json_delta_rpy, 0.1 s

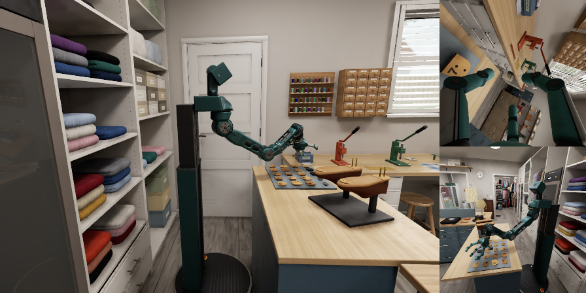R 678 312 1063, 67 59 -45, 50 8 86, 75, tips 0 -46 153, 24 14 153, -55 32 152. Base. Camera 133 -1302 1433, -5 98 -21, 100 5 -2

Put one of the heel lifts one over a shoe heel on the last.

{"arm": {"position": {"x": -1.6, "y": -1.3, "z": -5.5}, "rotation": {"roll": 2.9, "pitch": 5.3, "yaw": -4.0}, "grip": 0.50}}
